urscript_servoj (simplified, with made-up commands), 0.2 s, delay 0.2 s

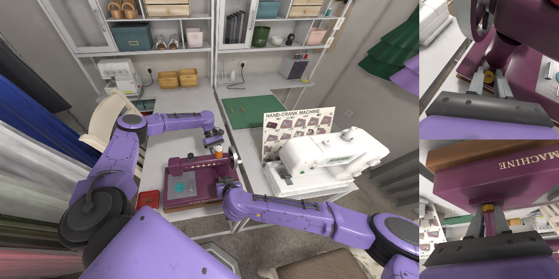R joints 80 11 72 114 2 77 -118, 404 139 124, 56 45 -69, -64 77 -2, 25. L joints 83 50 75 75 -14 -97 101, 494 216 125, -39 -60 -70, -85 53 2, 26. Torso joints 764. Base. Camera 120 43 719, 58 35 -74, 52 -85 0
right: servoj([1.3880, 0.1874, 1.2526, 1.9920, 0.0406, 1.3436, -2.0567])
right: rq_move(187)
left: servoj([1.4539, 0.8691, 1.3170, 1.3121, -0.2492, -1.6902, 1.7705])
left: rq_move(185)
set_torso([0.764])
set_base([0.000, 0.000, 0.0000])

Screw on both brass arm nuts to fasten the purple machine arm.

right: servoj([1.3916, -0.2756, 1.2396, 1.5862, -0.0643, 2.1874, -1.7515])
right: rq_move(255)
left: servoj([1.4564, 0.4397, 1.2648, 0.8992, -0.0727, -2.4396, 1.5040])
left: rq_move(254)
set_base([0.000, 0.000, -0.0005])
